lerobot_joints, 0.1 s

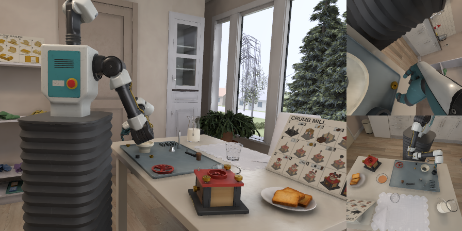R joints 0 24 125 67 -101 -87, 349 -186 809, 29 11 -95, -34 94 0, 30, tips 15 16 125, 15 78 126, 6 44 74, -10 40 66, -21 39 60. Torso joints 327. Base. Camera -1113 -487 1143, 99 2 -12, 2 -100 3
{"j1.pos": -0.2, "j2.pos": 24.1, "j3.pos": 124.8, "j4.pos": 66.6, "j5.pos": -100.7, "j6.pos": -86.7, "grip.pos": 31, "thumb_x.pos": 14.9, "thumb_y.pos": 16.0, "thumb_z.pos": 124.5, "index_x.pos": 15.1, "index_y.pos": 77.6, "index_z.pos": 125.5, "middle_x.pos": 6.2, "middle_y.pos": 43.6, "middle_z.pos": 74.0, "ring_x.pos": -10.1, "ring_y.pos": 40.0, "ring_z.pos": 65.9, "little_x.pos": -21.2, "little_y.pos": 38.7, "little_z.pos": 59.8, "t1.pos": 326.6, "forward.pos": 0.0, "left.pos": 0.0, "turn_left.pos": 0.0}

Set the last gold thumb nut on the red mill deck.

{"j1.pos": 0.0, "j2.pos": 24.1, "j3.pos": 124.3, "j4.pos": 66.8, "j5.pos": -100.9, "j6.pos": -87.3, "grip.pos": 31, "thumb_x.pos": 15.0, "thumb_y.pos": 15.7, "thumb_z.pos": 124.5, "index_x.pos": 15.1, "index_y.pos": 77.8, "index_z.pos": 125.6, "middle_x.pos": 6.2, "middle_y.pos": 43.9, "middle_z.pos": 73.7, "ring_x.pos": -10.1, "ring_y.pos": 40.0, "ring_z.pos": 65.7, "little_x.pos": -20.9, "little_y.pos": 38.6, "little_z.pos": 59.7, "t1.pos": 326.6, "forward.pos": 0.0, "left.pos": 0.0, "turn_left.pos": 0.0}
